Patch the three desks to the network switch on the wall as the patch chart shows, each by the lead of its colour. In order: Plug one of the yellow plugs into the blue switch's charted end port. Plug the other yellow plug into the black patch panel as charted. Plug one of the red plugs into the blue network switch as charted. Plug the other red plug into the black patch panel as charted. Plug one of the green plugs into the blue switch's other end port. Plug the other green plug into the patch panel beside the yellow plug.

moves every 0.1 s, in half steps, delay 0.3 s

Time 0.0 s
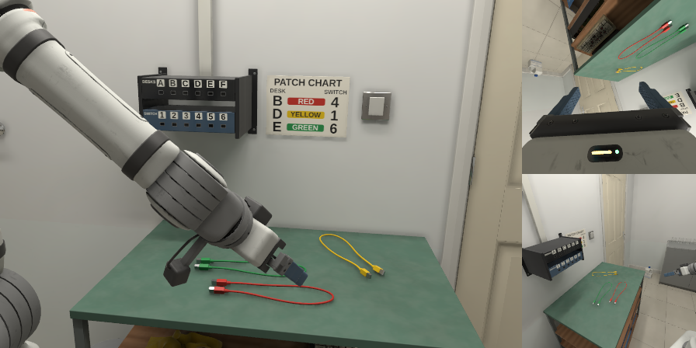C515 R506574404543564564430479568110e405483373

hold
B502500504
B507500515
B515500532
R501502504 B522501551
B529501568
R500500503 B534502585
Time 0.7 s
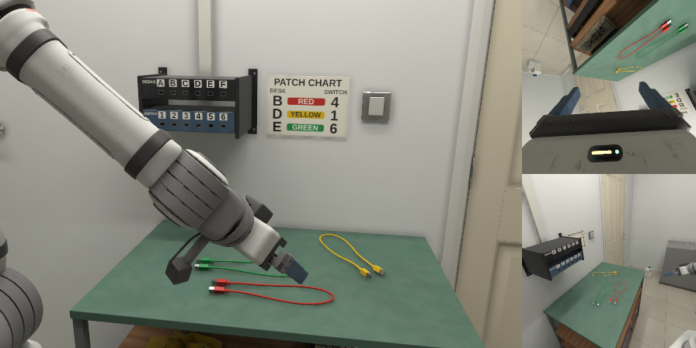C515 R507574408541564565428479567110e407483376

B537503597
R498500504 B538503605
B539504610
R499500501500498500500 B539506609
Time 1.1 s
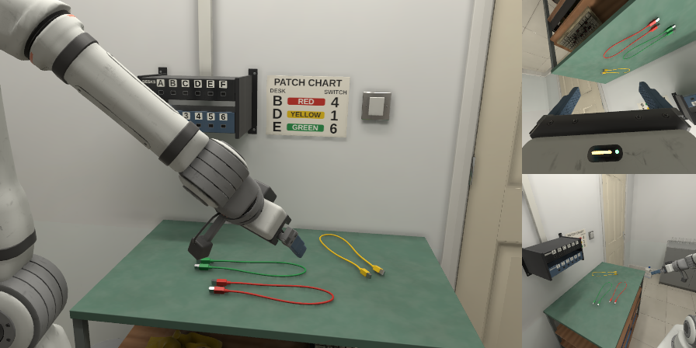C515 R506574434532564570420479556110e412483387

B533503600
R503500494 B526503588
B522507565
B514507544
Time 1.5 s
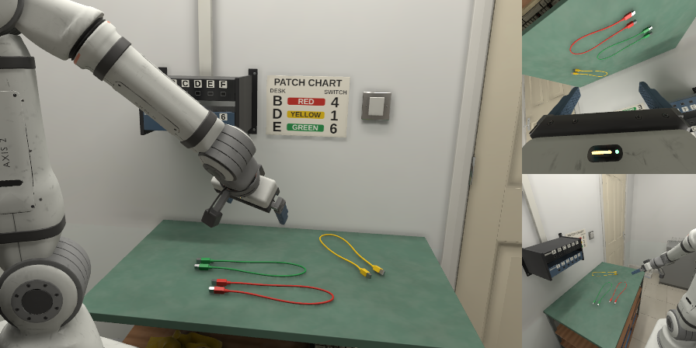C515 R498574465517564575410479539110e414483398

R503500494500502500500 B505505525
hold
R499498501
hold
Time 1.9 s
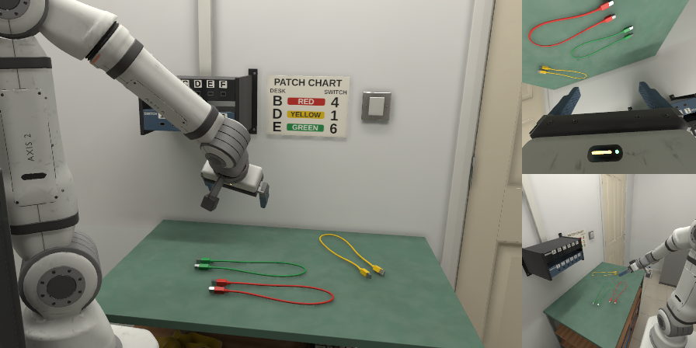C515 R489574483505564577405479524110e417483406

hold
hold
hold
hold
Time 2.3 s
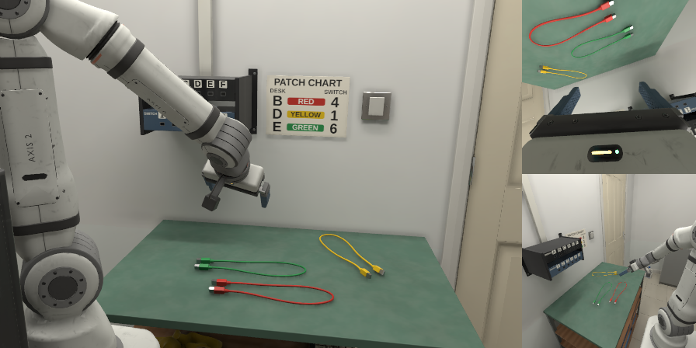C515 R490574482506564577405479525110e417483406

hold
hold
R511502506496496498460 B500500500
R524506514489490497460
R540512523482482495460
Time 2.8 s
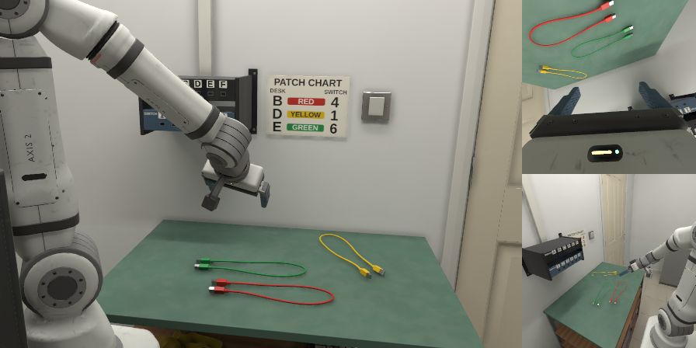C515 R490574482506564577405479525110e417483406

R549516529479478495460
R558520533475476493460
R562524537473476492460
R567526539472476491460
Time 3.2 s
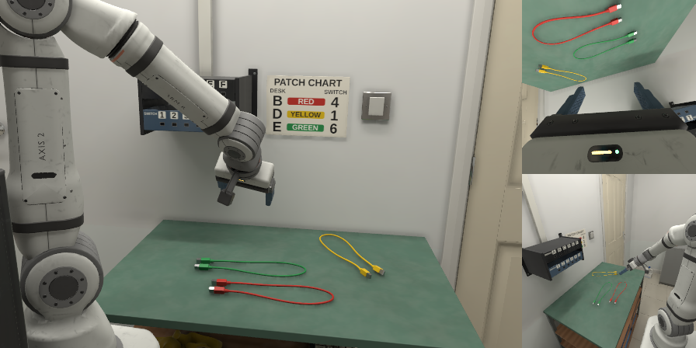C515 R496576486500572569403484516083e427483411

R567526539471476492467
R567524542471476492500
R566526545471476492500
R565526543472478491500
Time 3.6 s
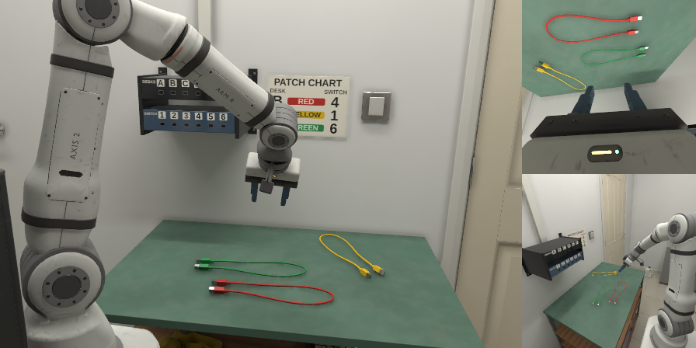C515 R510581494493584553400491502047e444486421

R564526542472478491500
R562526543471478489500
R564528542471478489500
R562528540471478489500
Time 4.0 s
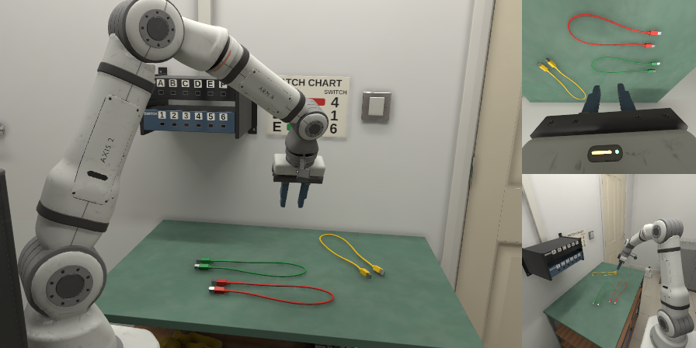C515 R523586503491594533401496486032e459493434

R560526537472476488500
R558526536471478486500
R558528536472478485500
R560530535472478485500
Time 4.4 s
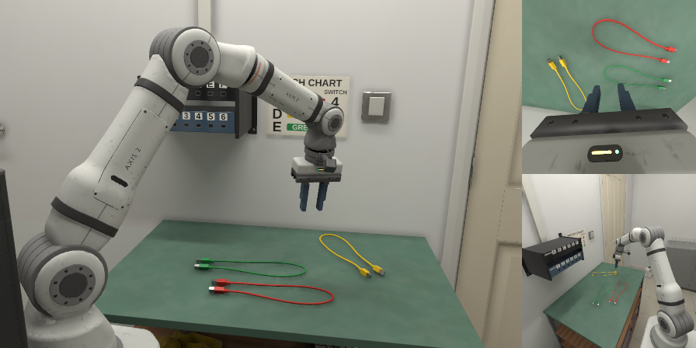C515 R534591510494599514404498473032e468501445

R557530534471480483500
R554530532471482483500
R551530531471482483500
R549532529469482482500
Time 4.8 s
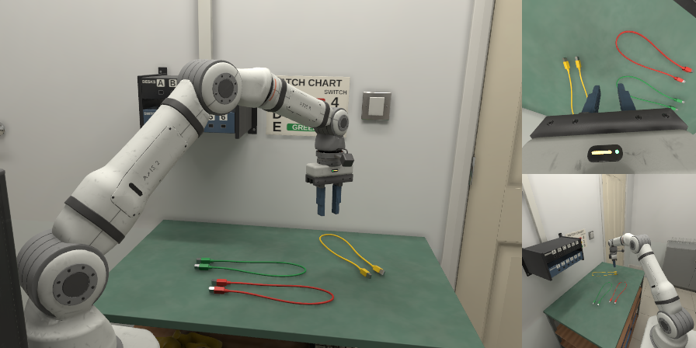C515 R546597518503600494409501458032e477514458

R544534527469484482500
R540536525471486481500
R536536521472488482500
R528540515475490485500
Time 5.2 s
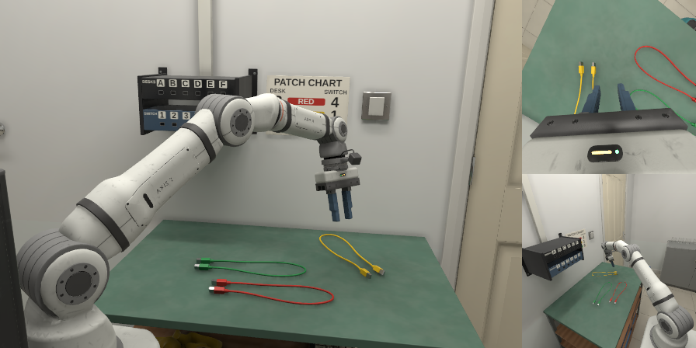C515 R557604525519594472416501446032e483536473

R520542509479492487500
R514540503485494490500
R508534500492496494500
R504522499
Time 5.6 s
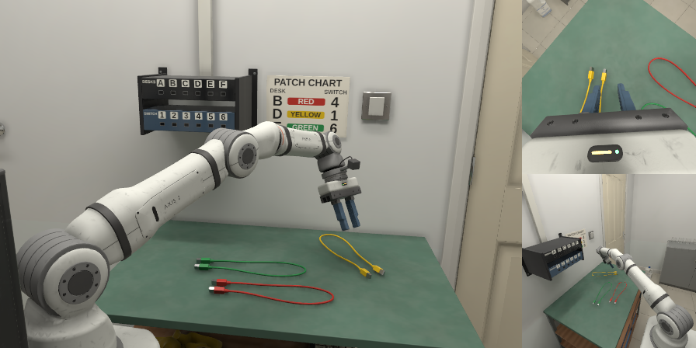C515 R562611528530586459419499441032e485550480

hold
hold
hold
R510520493
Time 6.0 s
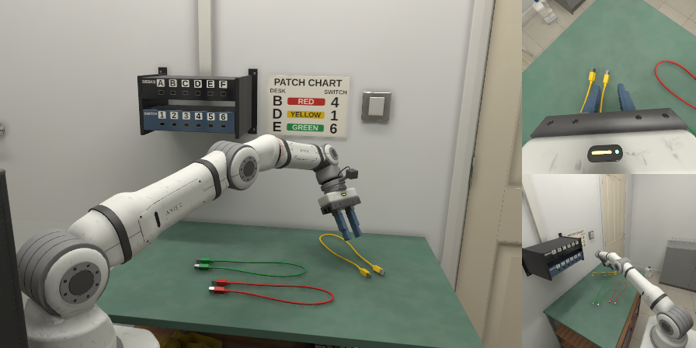C515 R564617528534583455421499439032e485557483

R519540485
R523554481499498499500
R522552482
R516554485
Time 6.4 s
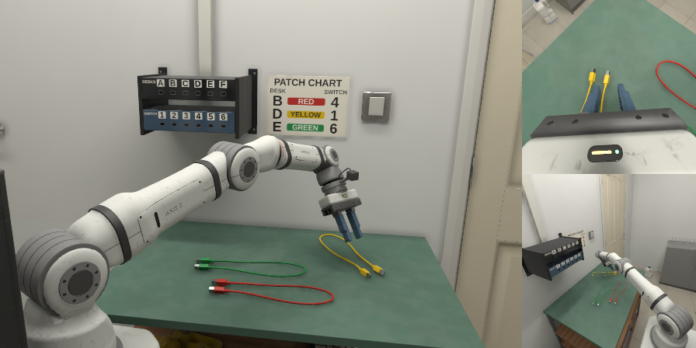C515 R566621527534583455421499439032e486559483

R516554488501498499500
R510542493
R503526494
R500512497
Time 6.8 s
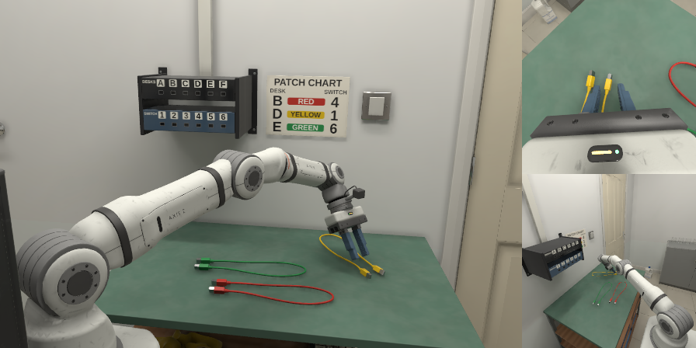C515 R570632524535582455422500438032e489563482

hold
hold
hold
hold
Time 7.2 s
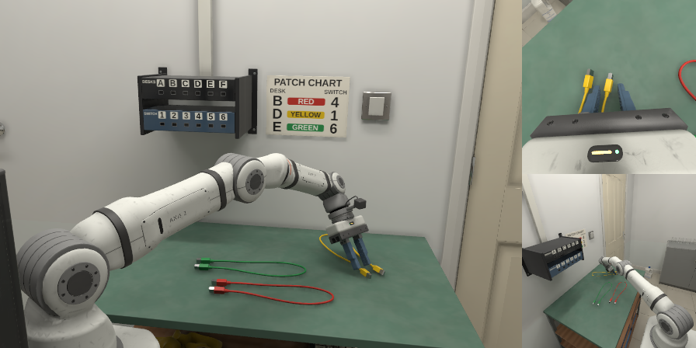C515 R570636523536582456422500437032e489564482

R501506499
R504514496
R506520495
R504516496
R501510499501500501500
hold
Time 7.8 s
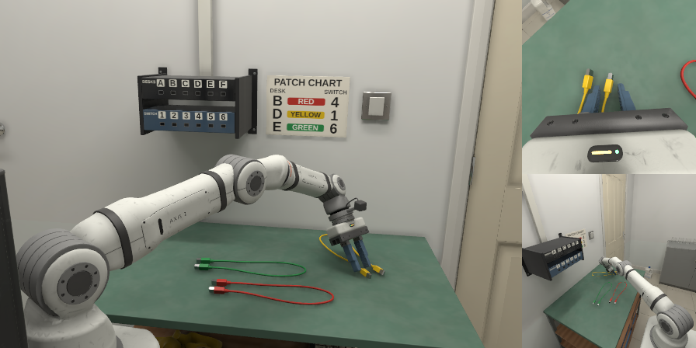C515 R571638522536582456422500438032e490565482

hold
R499500499500500500468
hold
hold
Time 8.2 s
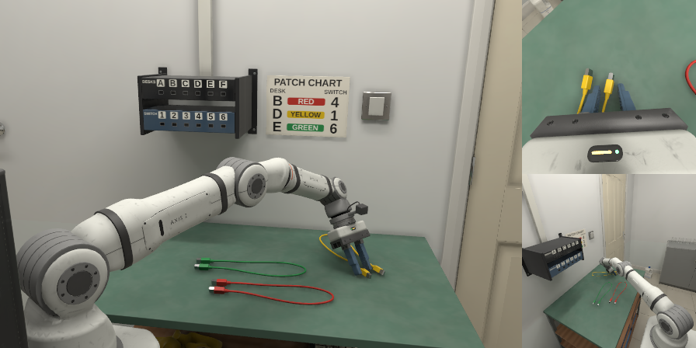C515 R571639522535583456422500438032e490566482

hold
hold
hold
hold
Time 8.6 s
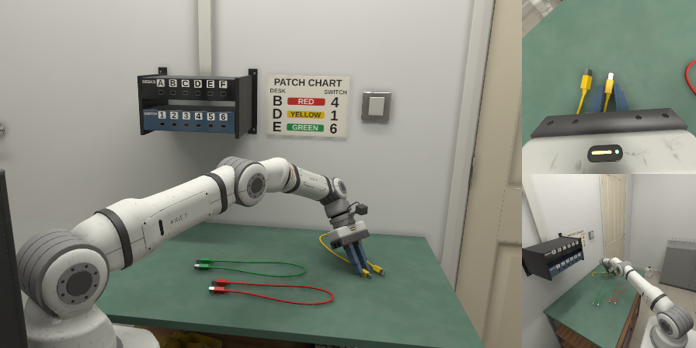C515 R571639522535583456422500437013e490566482

hold
R499478501
R497456506503498503500
R487436515510494510500
R475430526516490518500
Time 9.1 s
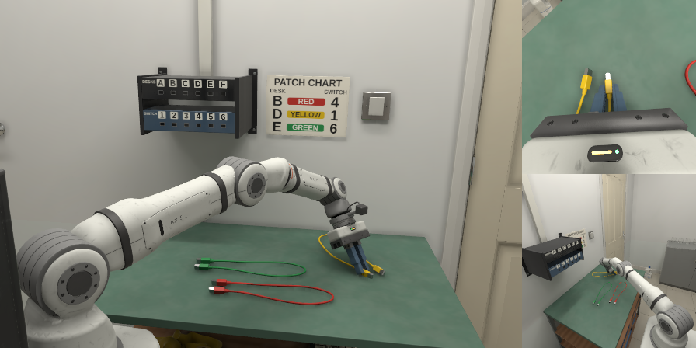C515 R571639522535583456422500438012e490566482

R465436536520486522500
R459446541525482523500
R456458544525482523500
R455460545528482524500
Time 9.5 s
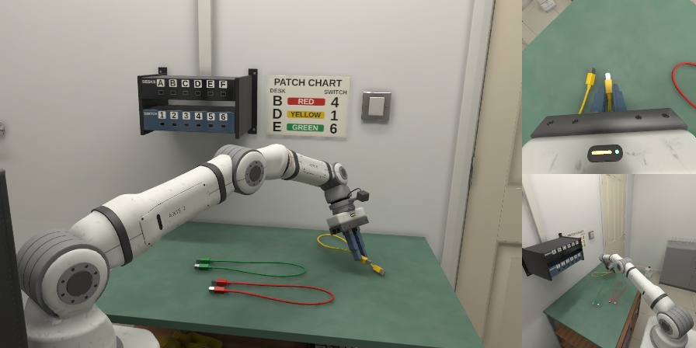C515 R569629525532587462424499435012e489557480

R450466549529482522500
R447466549528480521500
R443466550528480521500
R442466552529480519500
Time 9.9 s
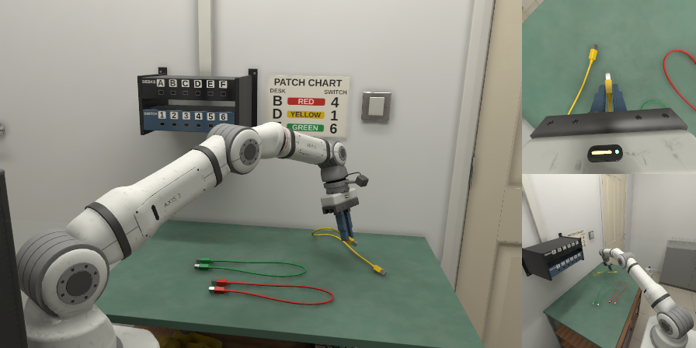C515 R560619534520596482433500425012e486546477

R440464553529480519500
R436464554529480519500
R432466556528480518500
R429466553529480517500
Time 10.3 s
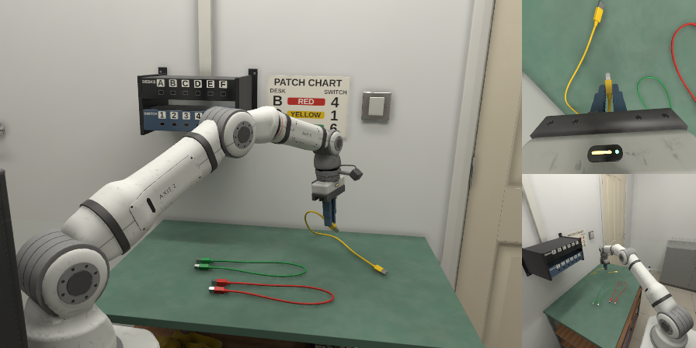C515 R547611546506600506445508417012e482535474

R428464551529478517500
R425464548529478519500
R425466546529478519500
R424466541528478518500
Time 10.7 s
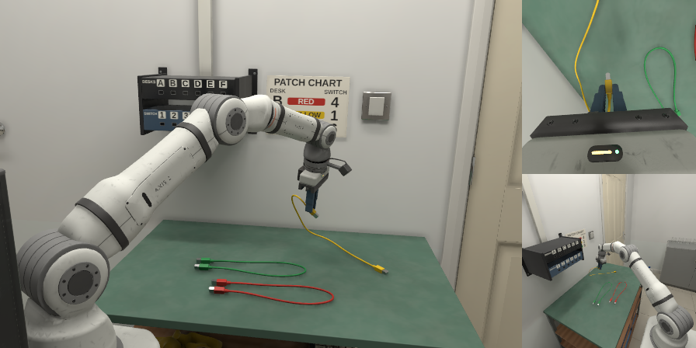C515 R533604557492596525456519412012e478529473

R422466534529480517500
R420468528529480517500
R422468519531480518500
R422468507531482518500
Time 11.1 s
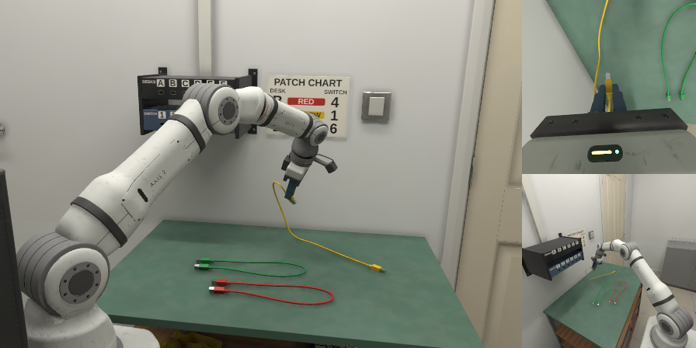C515 R520598565477589539466531411012e475525472

R422468496532484517500
R420468485533484515500
R418468470535486514500
R415466462536488513500
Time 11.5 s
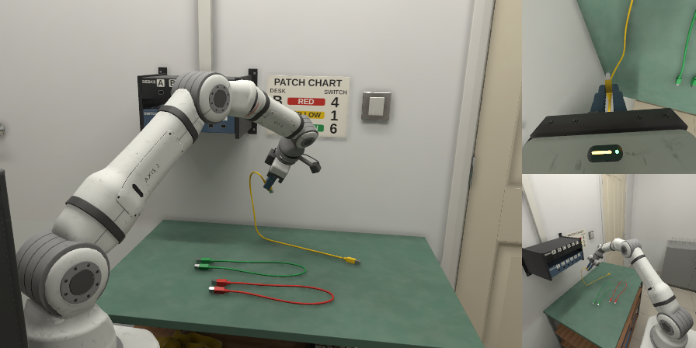C515 R502591569460574554473547416012e470517467

R411462457535488508500
R407460456537486504500
R405456460537486501500
R405452463537486498500
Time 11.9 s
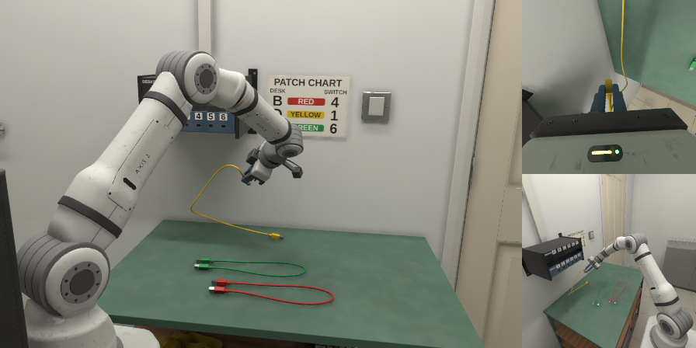C515 R485584563449555566476565428012e463506459

R406450470535484497500
R409448473537482496500
R413446477536482494500
R414446479536484494500
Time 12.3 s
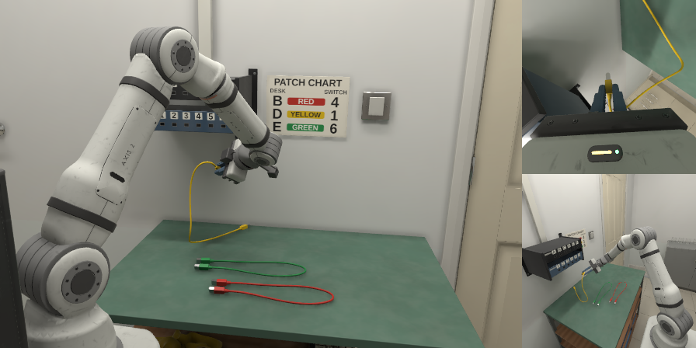C515 R466575555443537573482581445012e454498451

R416444480536484494500
R421446483536486494500
R427446486534486493500
R431450488533488494500
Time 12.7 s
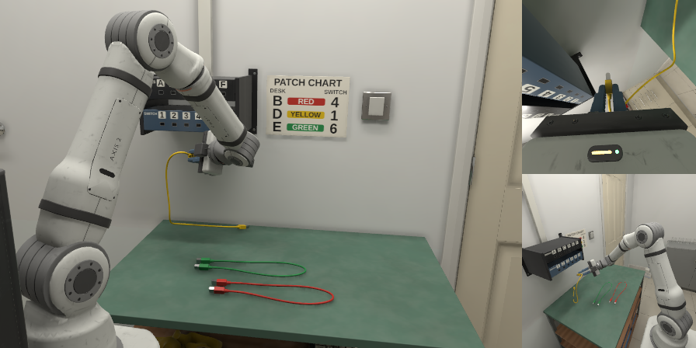C515 R448565550435521573491593465012e446493446

R441456492528488495500
R453462500524490497500
R467472512520494498500
R480480519513496499500
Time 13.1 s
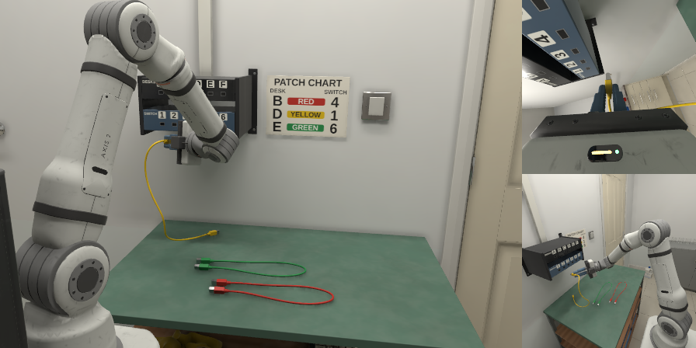C515 R433554548430507571498599488012e441490443

R491490514507498499500
hold
R500500500
hold
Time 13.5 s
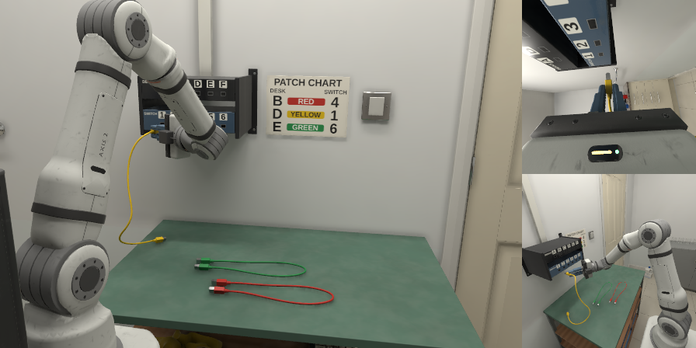C515 R427549550426500568500600500012e439491444

hold
hold
hold
hold
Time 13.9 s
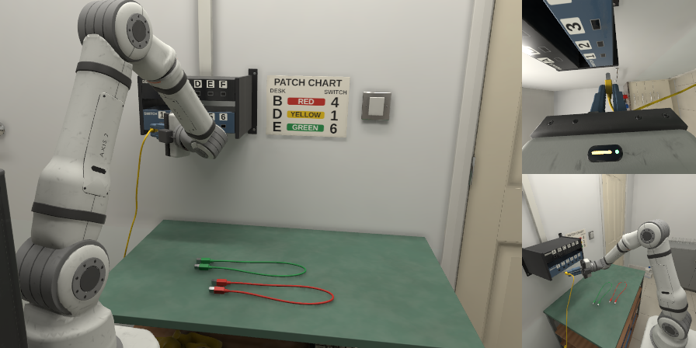C515 R427549550427500568500600500012e439491444

hold
hold
hold
hold
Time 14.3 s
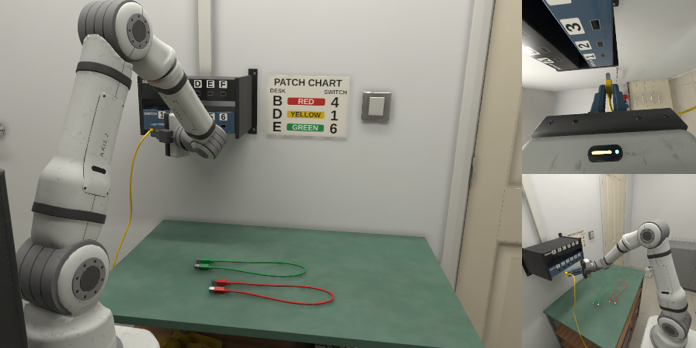C515 R427549550427500568500600500012e439491444

hold
hold
hold
hold
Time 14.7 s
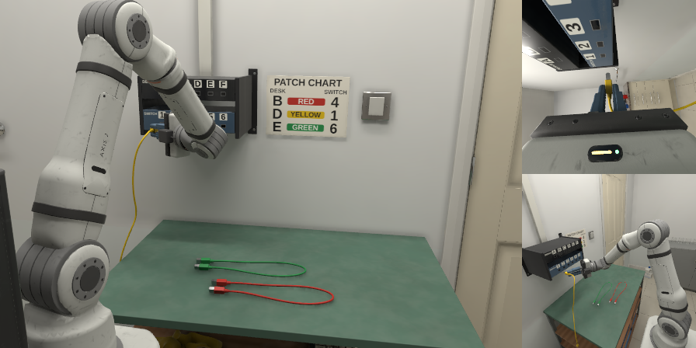C515 R427549550427500568500600500012e439491444

hold
hold
hold
hold
